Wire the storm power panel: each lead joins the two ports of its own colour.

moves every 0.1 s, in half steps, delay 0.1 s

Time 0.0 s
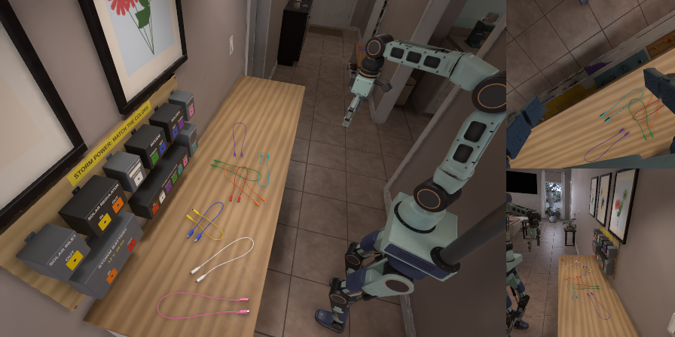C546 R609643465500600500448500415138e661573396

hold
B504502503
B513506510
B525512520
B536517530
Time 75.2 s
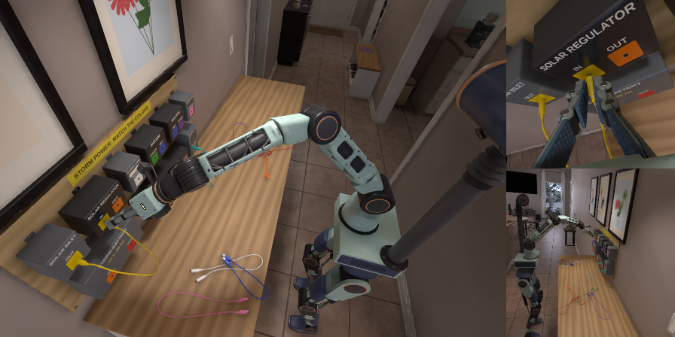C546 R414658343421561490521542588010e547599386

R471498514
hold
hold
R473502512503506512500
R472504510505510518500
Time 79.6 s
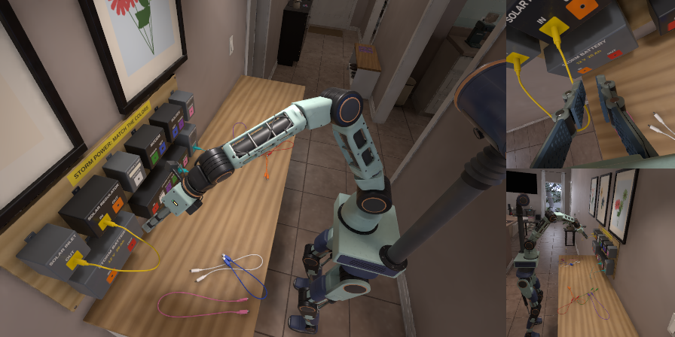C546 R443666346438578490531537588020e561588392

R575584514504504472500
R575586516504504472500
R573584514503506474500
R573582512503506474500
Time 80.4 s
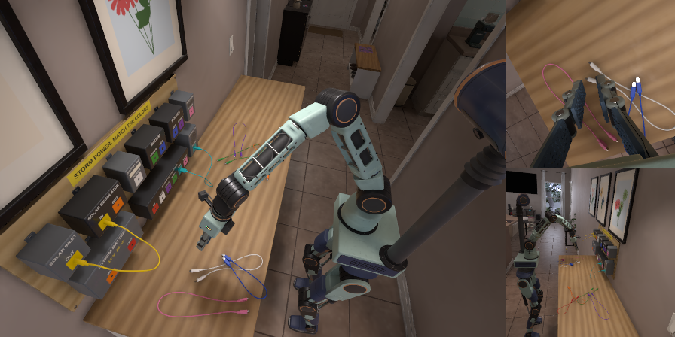C546 R475703352471596499548516586020e557590393

R575584514503506474500
R571582512503506476500
R567582512503504476500
R544580507503502484500e460538504
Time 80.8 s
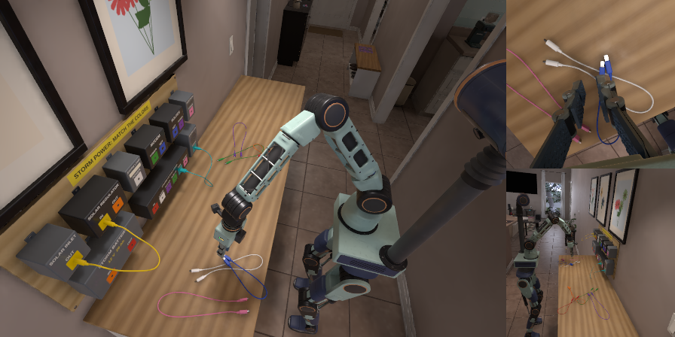C546 R491721355490599502554504584020e551596393

R522572503502502492500
R508544502
R502514500
hold
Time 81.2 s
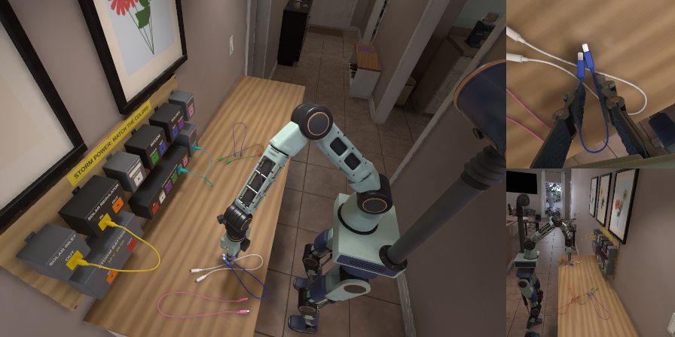C546 R496734356496600503555500584020e545601393

hold
R510514499500500500493
R522530499
R518538497
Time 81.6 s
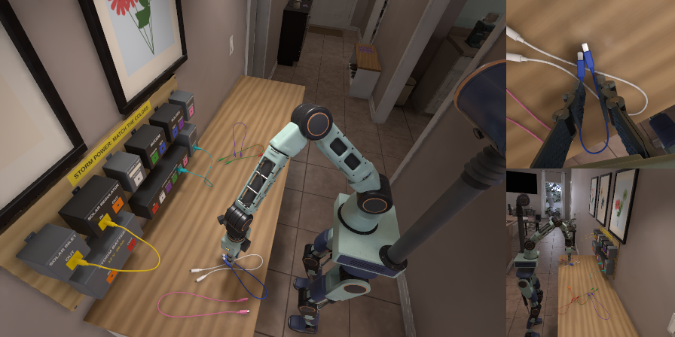C546 R498736355496600503555500584017e545602392

R508536498
R504532500
R502522500
R500512502
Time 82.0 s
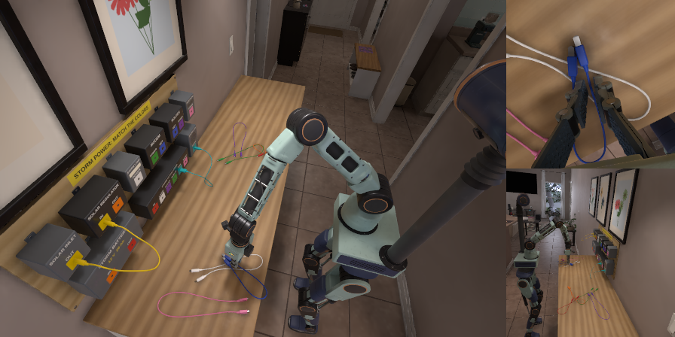C546 R499743355496600503555500584013e542605390

hold
hold
hold
R500500498500500500487
hold
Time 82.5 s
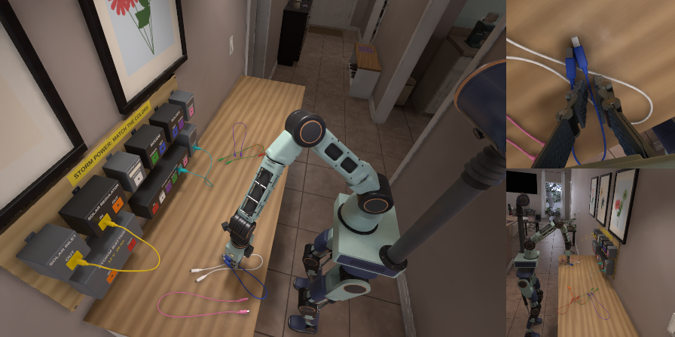C546 R499744355496600503555500584012e541605390

hold
hold
R500486502
R500466506
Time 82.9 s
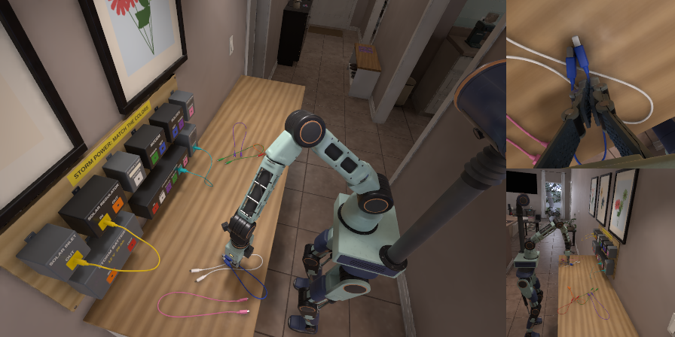C546 R499744355496600503555500584001e541606390

R499462526500508500500
R499476556500518500500
R498496568500522500500
R498508564500520498500
